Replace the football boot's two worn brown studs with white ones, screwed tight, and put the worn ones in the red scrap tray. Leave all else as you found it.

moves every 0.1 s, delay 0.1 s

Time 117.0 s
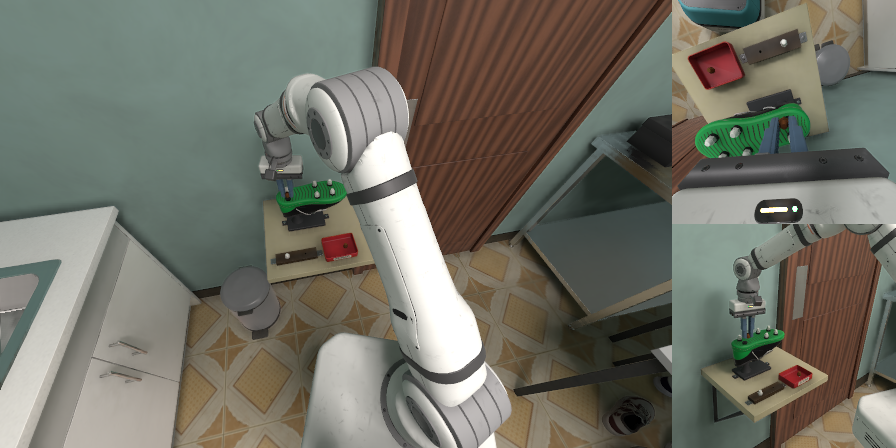C553 R460645384500600500400500500013e504541316

R533515462500533500500
R537521467500539500500
R539528475499544499500
R539533481499546499500
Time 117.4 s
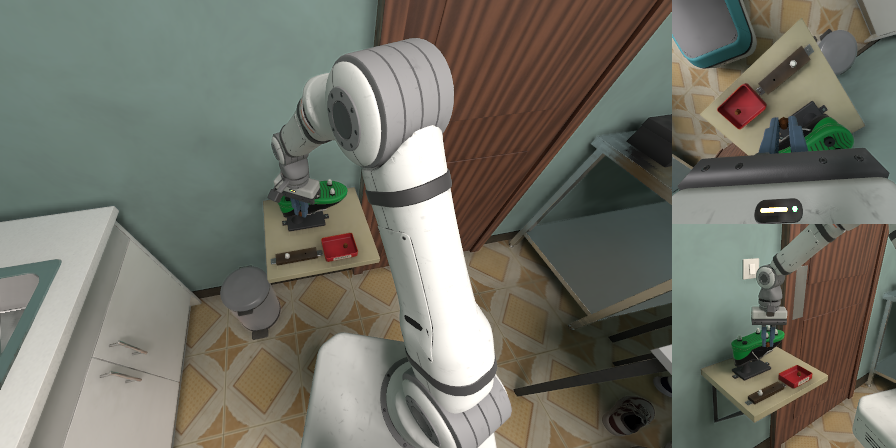C553 R473650369500600501410499544013e510532308

R537537488500545499500
R533541493501542500500
R524545497500536500500
R514545499500529499500
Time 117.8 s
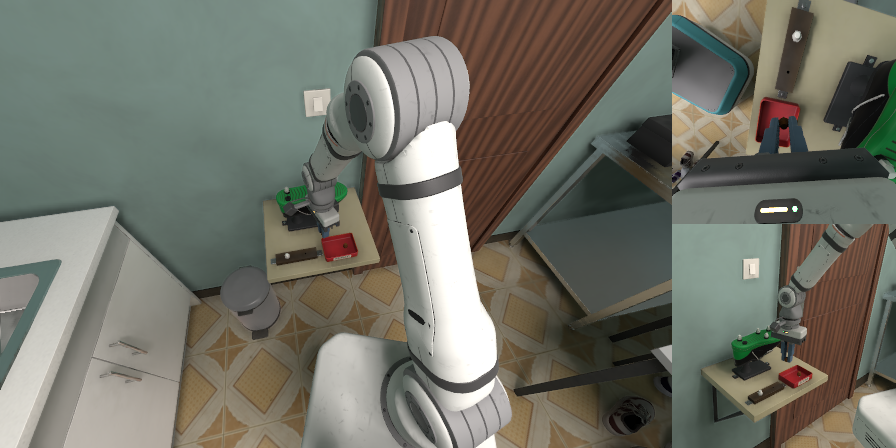C553 R489666364500600500455500590013e514534313

R506536500500517499500
R501525500
R500516500501501500500
R500511500
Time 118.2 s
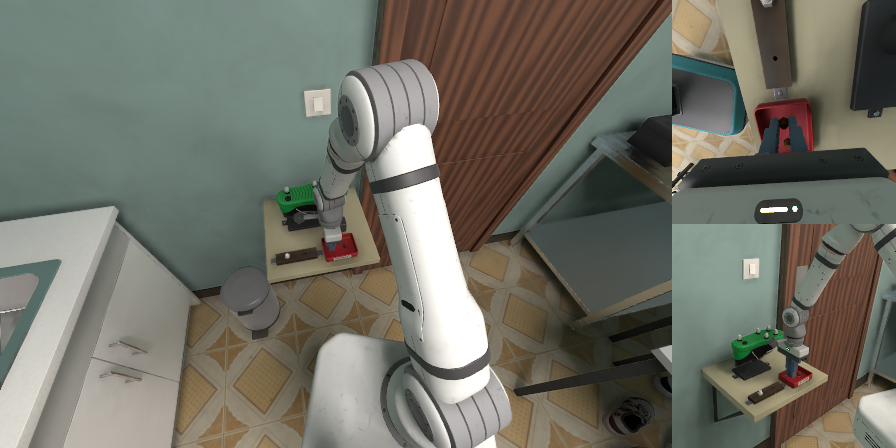C553 R493681363500600500482500598013e512542322

R500505500500500500500
hold
hold
hold
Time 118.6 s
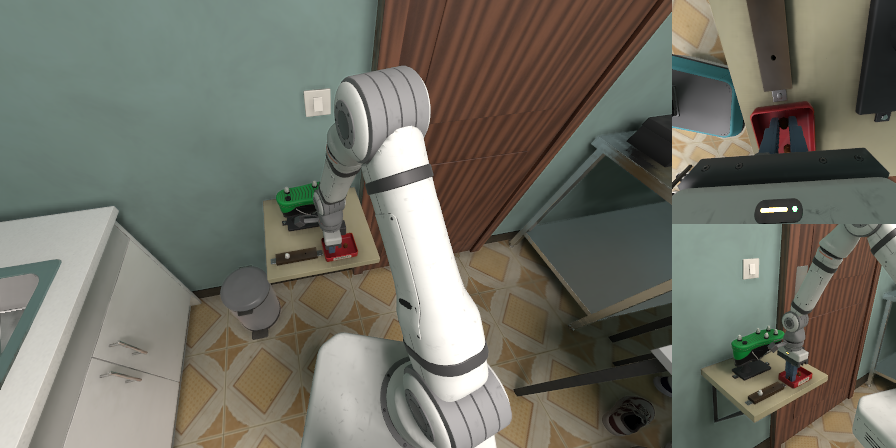C553 R493684363501600500482500598013e511544324

R500500500500500500515
hold
hold
hold
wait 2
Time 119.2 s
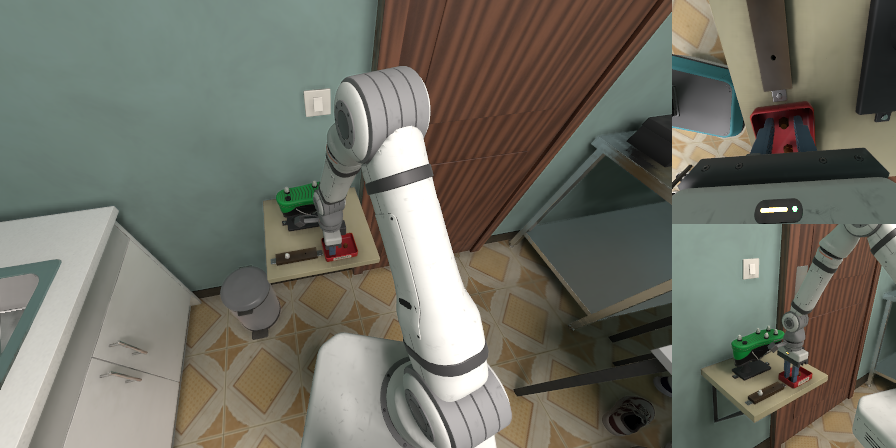C553 R493684363501600500482500598028e511544324

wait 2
R500492500
R500485499
R498478497
R496475495500502500500
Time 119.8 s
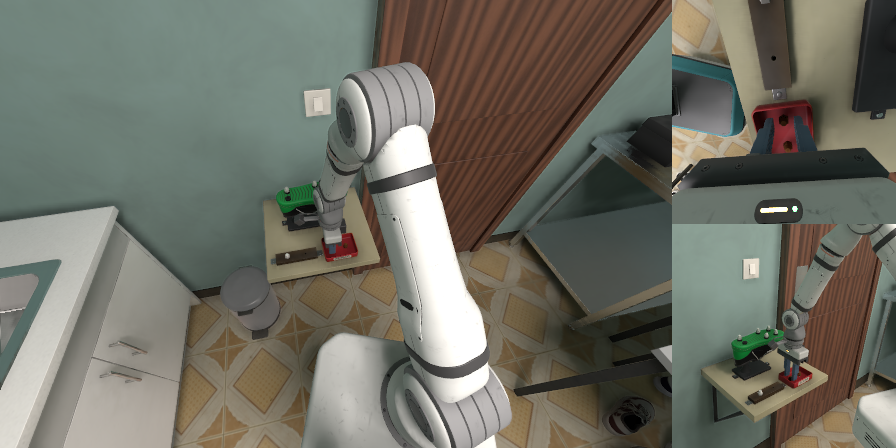C553 R493681363501600500482500598028e512542322

R489475488500513500500
R481478481500526500500
R472482478500537500500
R467487480500544500500
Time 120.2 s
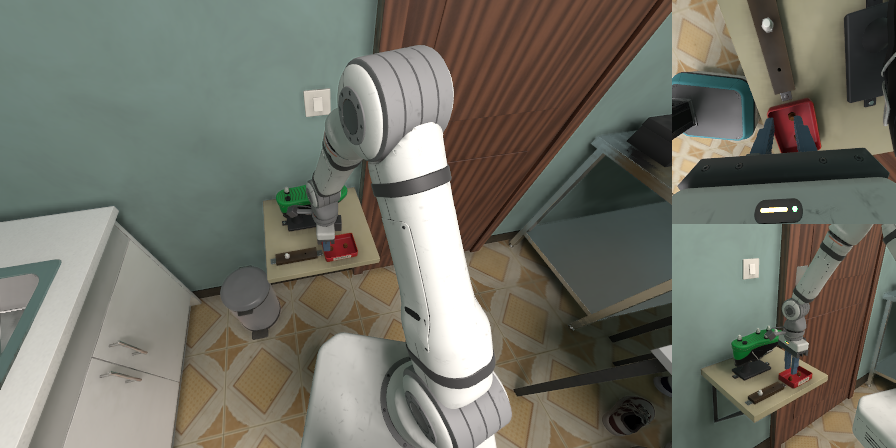C553 R488671358500600500501500600028e512535313

R463492485500548500500
R460496492500550500500
R459500499500550500500
R461503505500548500500
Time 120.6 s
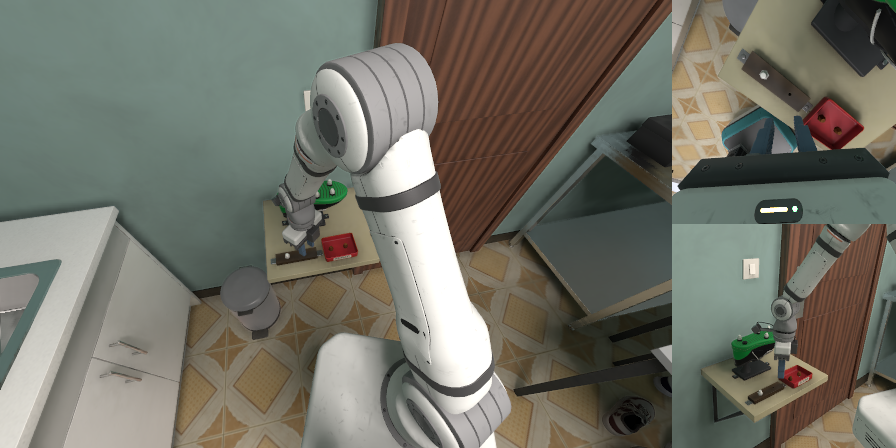C553 R473667352501600500564499577028e505534308

R468505508500541500500
R476507510500533500500
R487512507500519501500
R495515503500507501500
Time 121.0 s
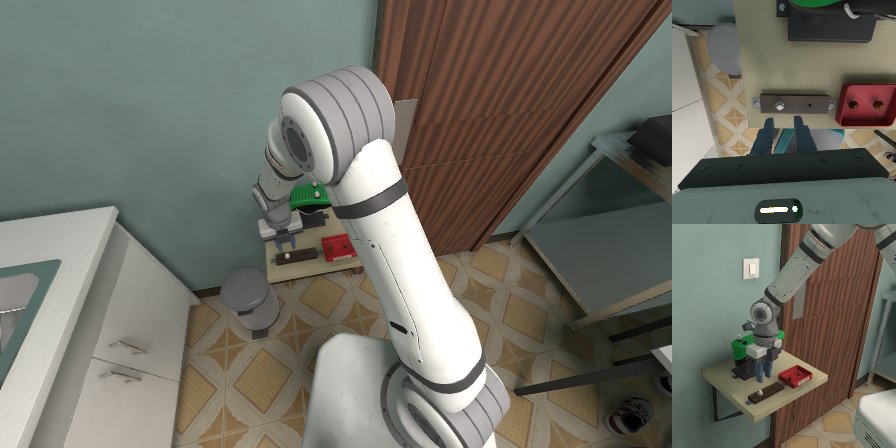C553 R459669354501600500596499526028e497540310

R499513501
R500509500
R500504500
hold
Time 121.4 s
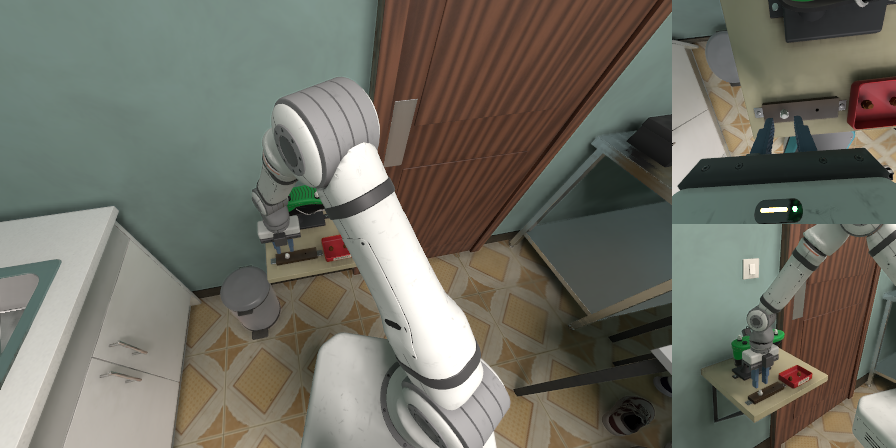C553 R457675355500600500598500520028e495543312

R500500500
hold
R500501500
R500505499
R501510499
R501515499
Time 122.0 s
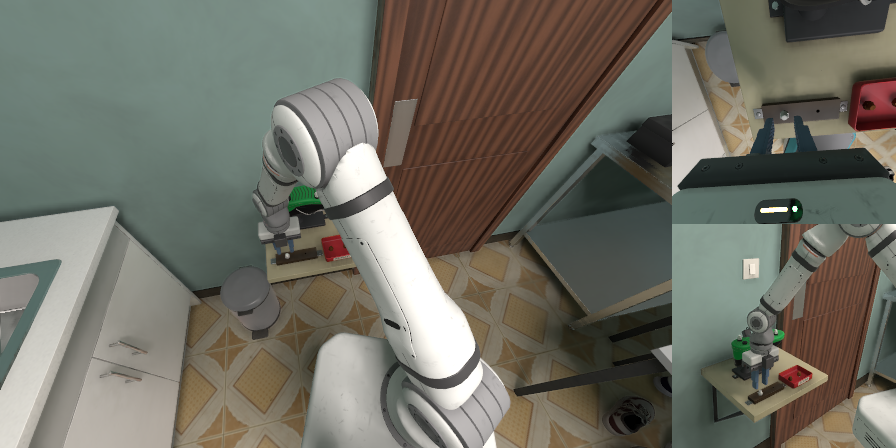C553 R457676355500600500598500521028e494544313

R501516500500499500500
R500513500
R500509500500500500479
R500504500
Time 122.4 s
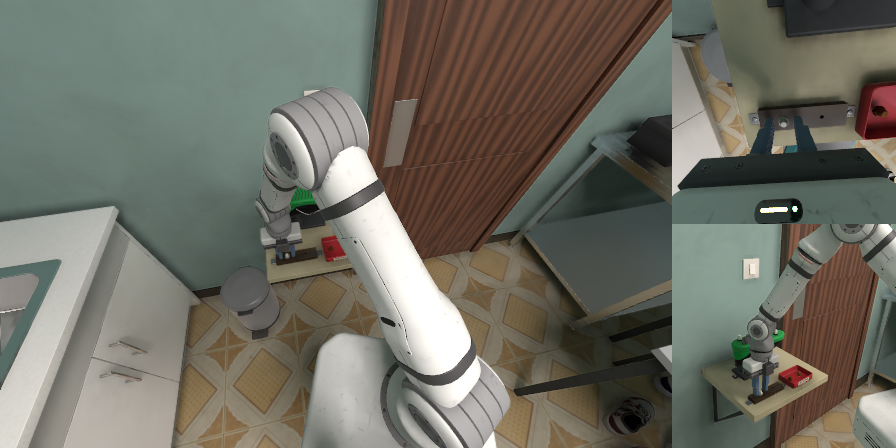C553 R458682355500600500598500521028e492547315

R500502500
hold
hold
hold
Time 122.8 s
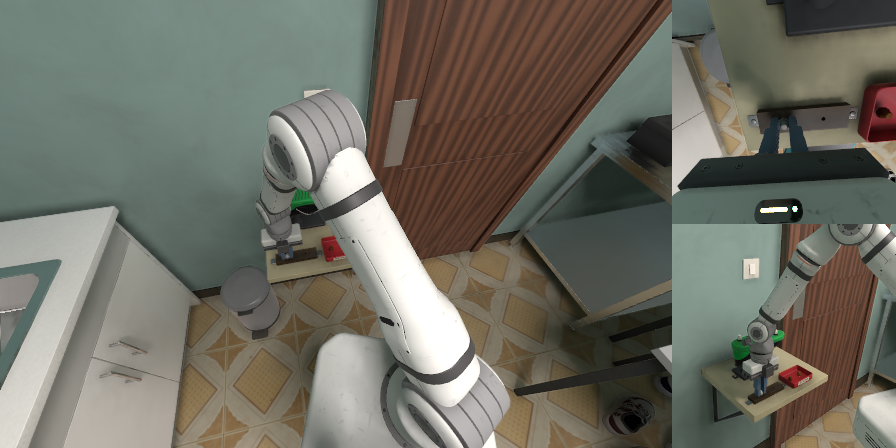C553 R458683355500600500598500521013e492548316

hold
R500498500
R500495500
R500491500
R500488500500498500500
R500483500500489500500
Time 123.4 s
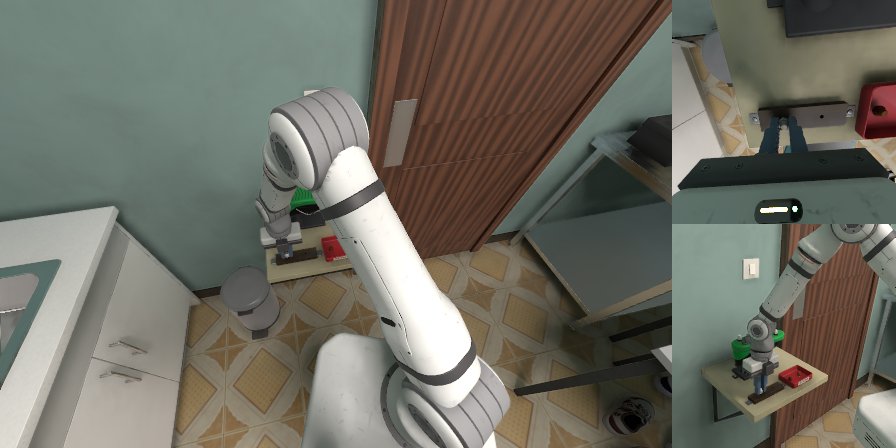C553 R458681355500600500598500521013e493547315

R500479501500480500500
R500474503500472500500
R500471505500467500500
R500470508500463500500
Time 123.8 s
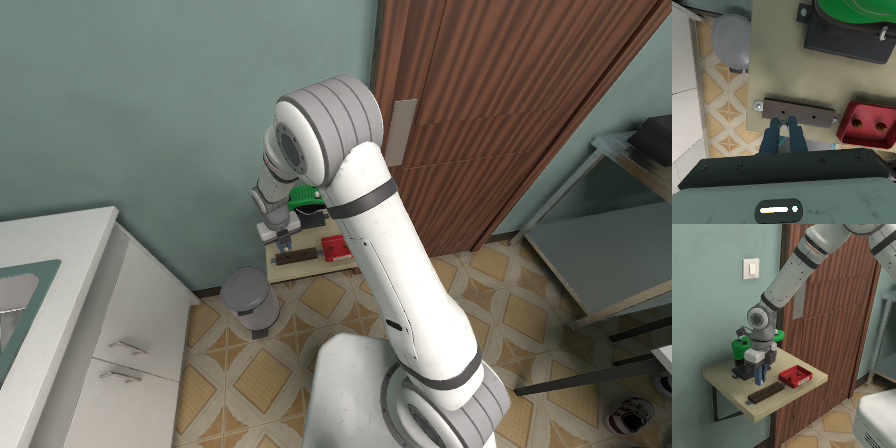C553 R458671356500600500586500552013e496542312

R500471509500461500500
R501472511500458500500
R501472514500455500500
R500473516499452500500
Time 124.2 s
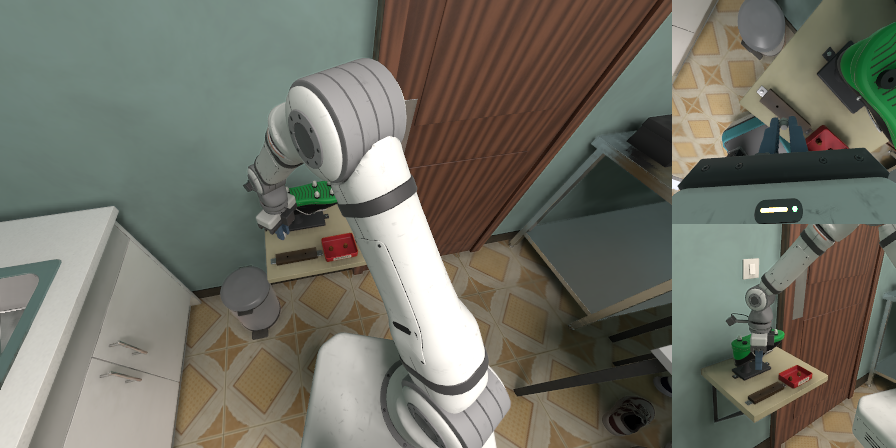C553 R458659360500600500542500591013e500537308

R500475518499451500500
R501477520500450500500
R501478522500450500500
R500480523500450500500
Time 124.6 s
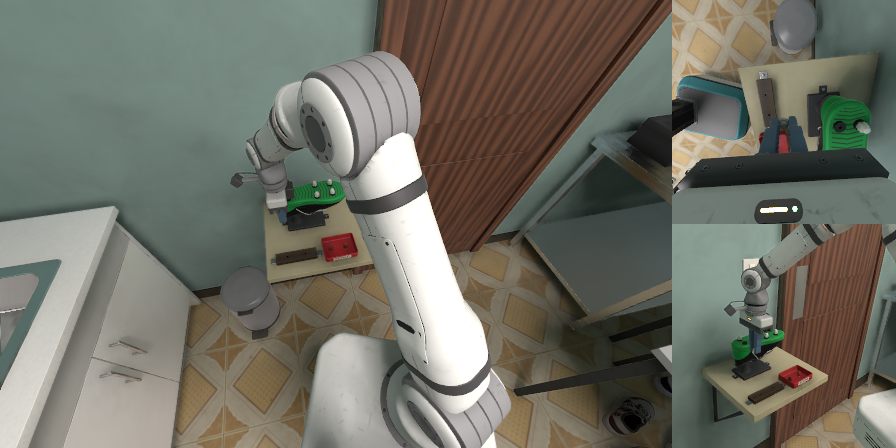C553 R458648368500600500471500596013e503536308

R501482525500451500500
R502485527500452501500
R501489527500453501500
R501494526500455500500
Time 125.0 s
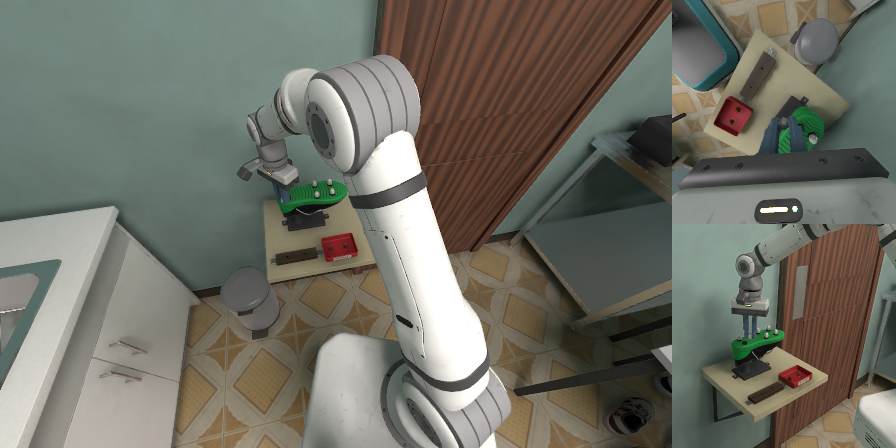C553 R458641379500600500415500553013e504538312

R501498523500458500500
R501504518500462500500
R500508512500465500500
R500512506500469500500
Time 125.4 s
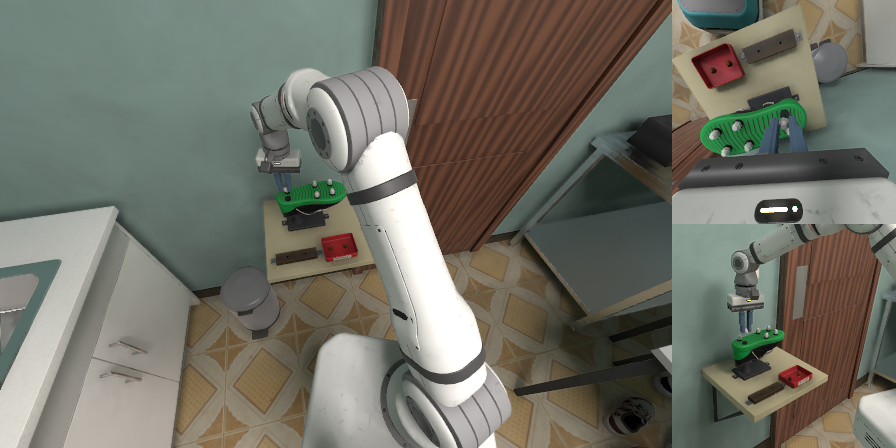C553 R458641388501600500400501496013e503542317

R500513502500474501500
R500512500500485501500
R500509500
R500506500
